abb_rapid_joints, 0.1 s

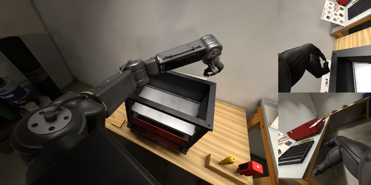R joints -25 5 38 100 14 -13 79, 361 -520 237, 90 5 -43, 5 -100 0, 81, tips 13 -10 103, 18 85 105, 3 89 105, -11 90 102, -24 87 86. L joints 72 20 -57 69 52 -69 2, 684 83 469, 12 12 -99, -81 58 -3, 1, tips 14 -28 91, 15 -47 92, 6 -37 55, -9 -36 48, -18 -34 44. Torso joints 829. Base. Head 41 49. Camera 112 51 856, 49 43 -75, 66 -75 0
T_ROB_R: MoveAbsJ [-24.9,5.4,37.5,100.4,14.4,-13.3,78.9], vmax, fine, tool0;
T_ROB_R: g_MoveTo 80.6;
T_ROB_R: Set_thumb [12.6,-10.4,103.3];
T_ROB_R: Set_index [17.7,85.5,105.4];
T_ROB_R: Set_middle [3.3,89.5,105.2];
T_ROB_R: Set_ring [-10.7,90.1,102.0];
T_ROB_R: Set_little [-23.6,87.3,86.1];
T_ROB_L: MoveAbsJ [71.8,19.9,-57.4,69.3,52.2,-68.8,2.1], vmax, fine, tool0;
T_ROB_L: g_MoveTo 1.1;
T_ROB_L: Set_thumb [13.9,-28.3,90.5];
T_ROB_L: Set_index [15.5,-46.9,91.6];
T_ROB_L: Set_middle [5.6,-37.2,54.6];
T_ROB_L: Set_ring [-8.9,-35.6,48.3];
T_ROB_L: Set_little [-18.3,-34.3,44.3];
Set_torso [828.6];
Set_base [0.0,0.0,0.0];
Set_head [41.2,48.7];

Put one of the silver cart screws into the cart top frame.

T_ROB_R: MoveAbsJ [-25.0,5.4,37.5,100.4,14.4,-13.3,79.0], vmax, fine, tool0;
T_ROB_R: Set_thumb [13.2,-10.6,103.4];
T_ROB_R: Set_index [17.2,89.4,104.4];
T_ROB_R: Set_middle [3.2,90.0,105.7];
T_ROB_R: Set_ring [-10.2,89.6,102.6];
T_ROB_R: Set_little [-23.7,88.4,85.9];
T_ROB_L: MoveAbsJ [72.9,12.0,-58.8,58.8,49.4,-64.5,1.6], vmax, fine, tool0;
T_ROB_L: g_MoveTo 0.0;
T_ROB_L: Set_thumb [15.2,-32.5,88.1];
T_ROB_L: Set_index [16.1,-42.0,88.8];
T_ROB_L: Set_middle [5.6,-37.2,55.4];
T_ROB_L: Set_ring [-9.0,-35.8,48.0];
T_ROB_L: Set_little [-18.0,-34.3,44.2];
Set_base [0.0,-0.1,0.0];
Set_head [41.1,48.7];
